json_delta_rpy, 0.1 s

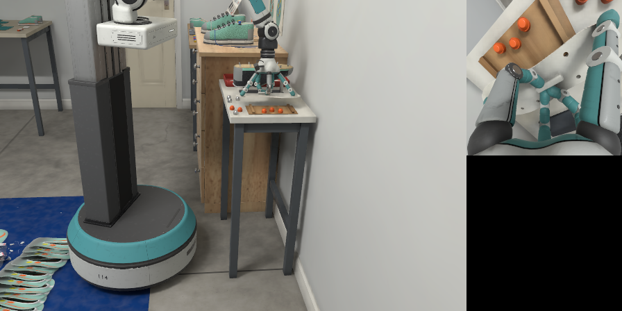R 590 127 865, 6 -17 -98, -33 93 -18, 10, tips 0 -13 133, 105 -35 136, 6 11 133, -7 11 132, -104 -34 137. Camera 830 -1531 1379, -20 88 -43, 97 23 3

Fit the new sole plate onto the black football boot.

{"arm": {"grip": 0.00, "thumb": {"thumb_x": 0.0, "thumb_y": -1.3, "thumb_z": 1.3}, "ring": {"ring_x": 0.0, "ring_y": 0.0, "ring_z": 1.0}}}
